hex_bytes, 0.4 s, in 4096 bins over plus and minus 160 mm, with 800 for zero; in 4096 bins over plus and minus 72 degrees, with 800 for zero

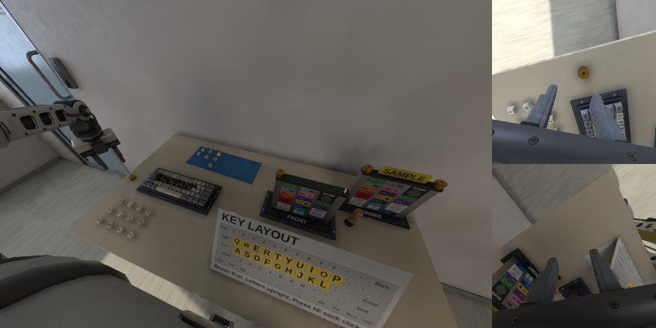R 443 294 40, 0 100 0, -64 0 -77, 44. L -502 436 443, 0 100 1, 73 0 68, 47. Base. Head 19 45. Camera 554, 0 71 71, 100 0 0

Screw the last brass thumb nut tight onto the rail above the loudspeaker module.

8008008008008008009A080080080080080080092A8D07FF7F4800800
